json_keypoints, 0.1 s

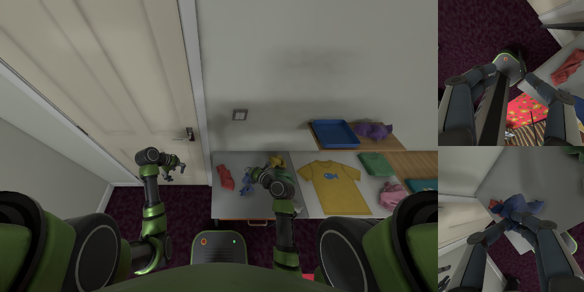R 426 -168 1075, 45 8 -89, -56 -75 -35, 0, tips 0 -6 146, 12 7 146, -12 7 147. L 436 236 1047, -9 -1 -100, 57 -82 -4, 49, tips 0 34 145, 12 -32 146, -12 -32 146. Base. Head 0 55. Camera 104 0 1798, 57 0 -82, 0 -100 0
{"right": {"points": [372.2, -177.4, 1181.9, 432.0, -160.9, 1078.7, 420.9, -176.0, 1071.7], "thumb": [0.0, -5.6, 145.6], "index": [11.5, 7.0, 145.8], "middle": [-11.5, 6.6, 147.2]}, "left": {"points": [446.9, 237.6, 1166.6, 455.9, 207.8, 1045.8, 416.6, 264.0, 1048.5], "thumb": [0.0, 33.6, 145.1], "index": [11.5, -32.1, 146.3], "middle": [-11.5, -32.2, 146.2]}, "base": [0.0, 0.0, 0.000], "head": [-0.001, 0.959]}

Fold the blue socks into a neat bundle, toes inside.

{"right": {"points": [360.4, -169.4, 1211.9, 415.7, -153.8, 1106.1, 407.0, -171.0, 1100.9], "thumb": [0.0, 25.5, 124.7], "index": [11.5, -15.8, 133.6], "middle": [-11.5, -19.5, 132.1]}, "left": {"points": [446.8, 237.7, 1166.8, 455.8, 207.9, 1045.9, 416.6, 263.9, 1048.6], "thumb": [0.0, 33.4, 145.1], "index": [11.5, -32.0, 146.4], "middle": [-11.5, -32.1, 146.3]}, "base": [-0.1, 0.1, 0.000]}
